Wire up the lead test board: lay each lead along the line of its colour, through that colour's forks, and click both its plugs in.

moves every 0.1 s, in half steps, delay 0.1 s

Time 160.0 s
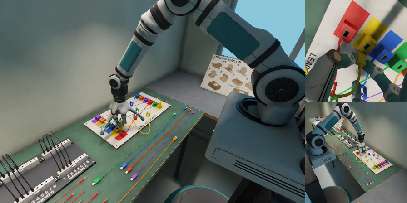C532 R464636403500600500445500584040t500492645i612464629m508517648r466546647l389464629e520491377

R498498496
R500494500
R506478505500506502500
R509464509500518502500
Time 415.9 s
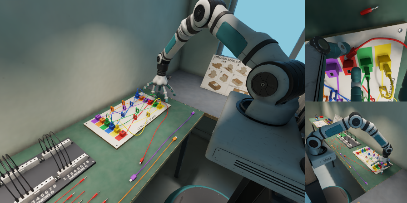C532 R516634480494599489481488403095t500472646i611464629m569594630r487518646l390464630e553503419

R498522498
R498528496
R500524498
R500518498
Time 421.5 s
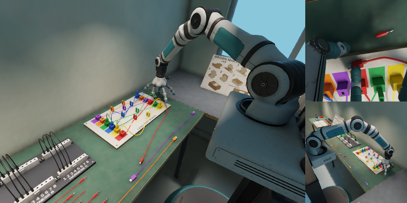C532 R517639489499600498480498402094t500472646i611464629m569594630r488516646l390464630e551510421

R495500487r497505503
R495498487r497506503
R495498485r496507503
R497496488r497506503
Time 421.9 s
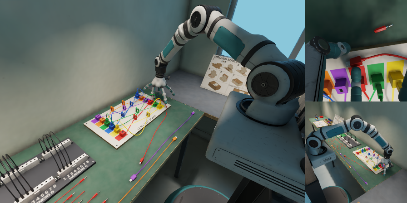C532 R515639487499600498480498402097t500472646i611464629m569594630r486520647l390464630e551508420

R497492490r500501500
R499492492r502497498
Rr502495498
hold
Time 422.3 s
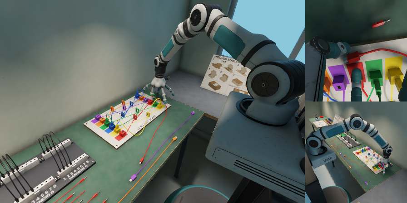C532 R515638485499600498480498402098t500472646i611464629m569594630r486521648l390464630e550507419

Rr501498499
hold
hold
hold
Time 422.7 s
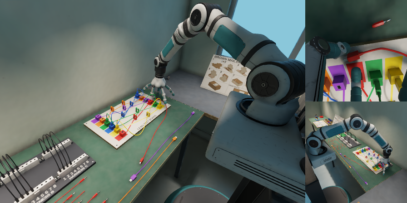C532 R515638485499600498480498402096t500472646i611464629m569594630r487518646l390464630e550507419

hold
R507496511
R514496522
R516498524
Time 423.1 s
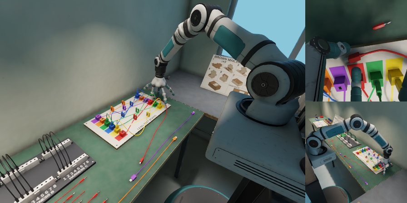C532 R516638487499600498480498402096t500472646i611464629m569594630r487518646l390464630e551507419

R512502519
R507504511
R502506502
R500504498
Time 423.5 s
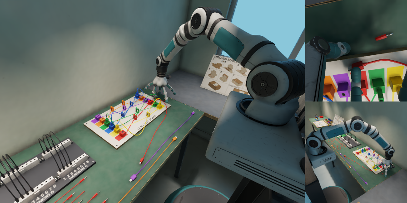C532 R518639491499600498480498402096t500472646i611464629m569594630r487518646l390464630e552510421

R500504496r499500501
Rr498501502
hold
Rr497504503
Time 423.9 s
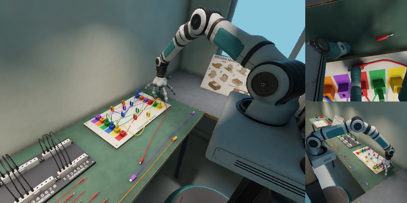C532 R517639491499600498480498402094t500472646i611464629m569594630r488515645l390464630e552511422

Rr496507504
Rr494510504
Rr494511504
R502504496r494511504
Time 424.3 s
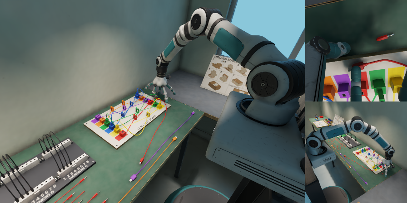C532 R518639491499600498480498402095t500472646i611464629m569594630r488517646l390464630e552511422

Rr494509504
hold
R499502492
R497496488
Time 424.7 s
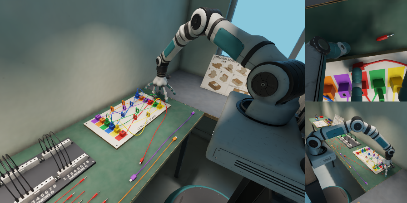C532 R518639491498600498480498402097t500472646i611464629m569594630r487520647l390464630e552511422

R498496484r494507503
R498496484
Rr496505502
Rr497504501
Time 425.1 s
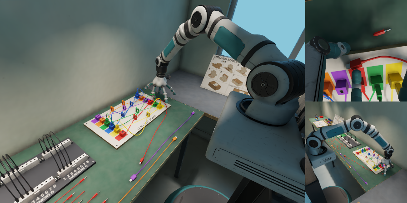C532 R517639488499600498480498402102t500472646i611464629m569594630r482526649l390464630e552508421

R500498498
hold
hold
hold
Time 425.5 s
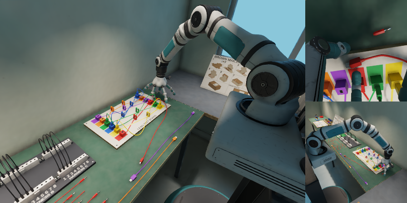C532 R517639488499600498480498402105t500472646i611464629m569594630r480529650l390464630e551508420

hold
hold
R508494499
R512492499
R512492505
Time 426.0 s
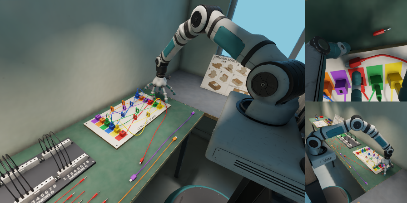C532 R517638488499600498480498402105t500472646i611464629m569594630r479529650l390464630e552508420

R509494509
R507498509
R506502505
R502504500
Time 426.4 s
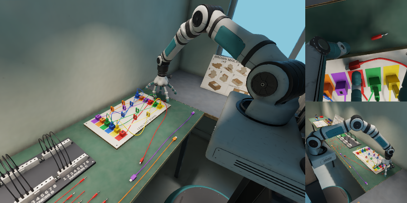C532 R519638490499600498480498402105t500472646i611464629m569594630r479529650l390464630e553508421

R500504498
Rr499501501
R500502496r497503501
R499502492r496504502
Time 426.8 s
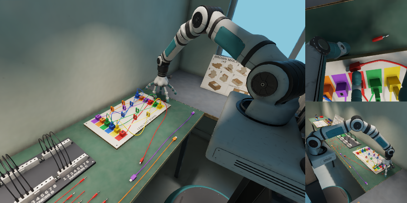C532 R519638490499600498480498402104t500472646i611464629m569594630r480529650l390464630e553509421

R499504490r495505502
R497504490r495505502
R497502490r496504501
R497500490
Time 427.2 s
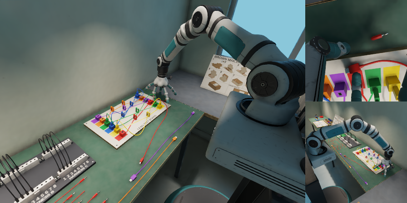C532 R519639489499600498480498402108t500472646i611464629m569594630r476534652l390464630e552508421

R497500490
R497500490
R497500490
hold
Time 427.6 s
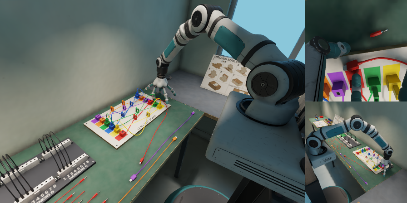C532 R518640487499600498480498402111t500472646i611464629m569594630r474536652l390464630e552508420

hold
R500498498
hold
hold
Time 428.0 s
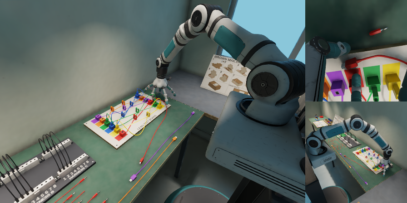C532 R518640486499600498480498402111t500472646i611464629m569594630r474536652l390464630e552508420

hold
hold
R508494503
R513488509
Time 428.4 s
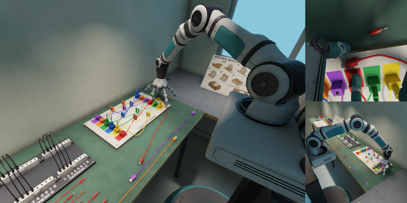C532 R518640486499600498480498402111t500472646i611464629m569594630r474536652l390464630e552508420

R515484514
R512484517
R510490517
R508496515
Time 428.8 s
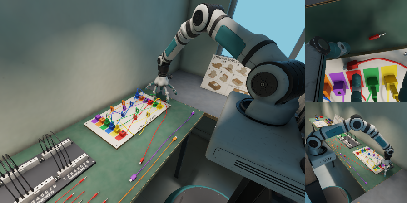C532 R520637489499600498480498402111t500472646i611464629m569594630r474536652l390464630e553507421

R505498511
R504500504
R502504498
R500504498
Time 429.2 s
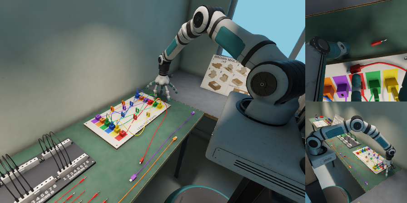C532 R521637492499600498480498402111t500472646i611464629m569594630r474536652l390464630e554509422

R500502498
Rr498502500
Rr497504500
Rr496505501
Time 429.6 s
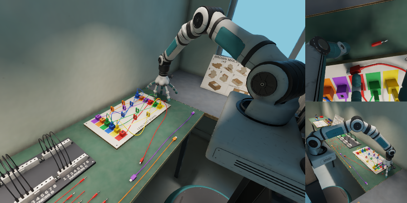C532 R521638492499600498480498402111t500472646i611464629m569594630r474537652l390464630e554509422

Rr496505501
Rr496504501
Rr497504500
Rr497503500
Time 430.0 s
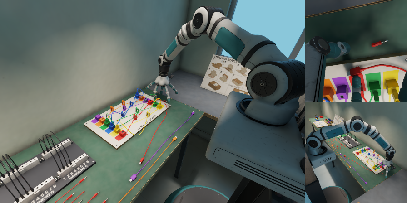C532 R521638492499600498480498402115t500472646i611464629m569594630r470542653l390464630e554509422

R500498496
R499498494
R497498492
R497500490
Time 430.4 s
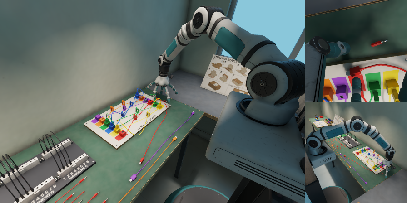C532 R521638492499600498480498402118t500472646i611464629m569594630r467545653l390464630e554509422

R499500490
R499500490
R497500492
R497500492
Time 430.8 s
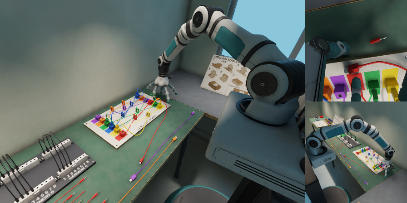C532 R520639490499600498480498402118t500472646i611464629m569594630r467545653l390464630e553508421

R497500490
R499500492
R499500494
hold
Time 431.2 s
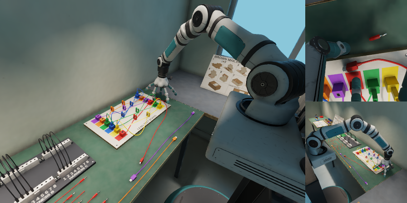C532 R520639488499600498480498402118t500472646i611464629m569594630r467545653l390464630e553508421

hold
hold
R511492509
R520486518
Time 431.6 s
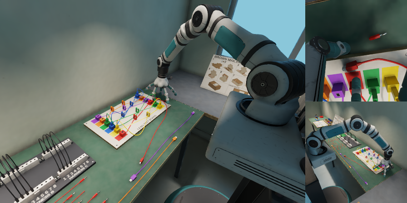C532 R520639488499600498480498402118t500472646i611464629m569594630r467545653l390464630e553508421

R520484520
R512484515
R505488509
hold
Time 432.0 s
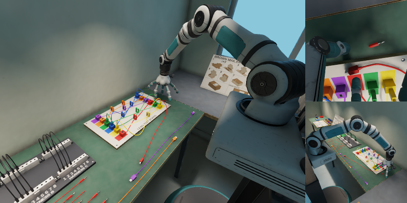C532 R523636493499600498480498402118t500472646i611464629m569594630r467545653l390464630e555508422

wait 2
Rr496505497
Rr497504497
Rr499501497
Rr502497498
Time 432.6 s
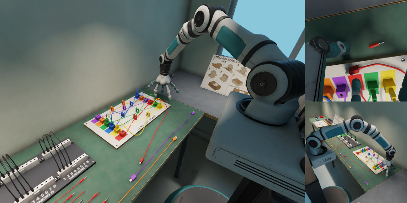C532 R523636493499600498480498402120t500472646i611464629m569594630r465548651l390464630e555508422

Rr504495498
Rr504494498
Rr504495497
hold
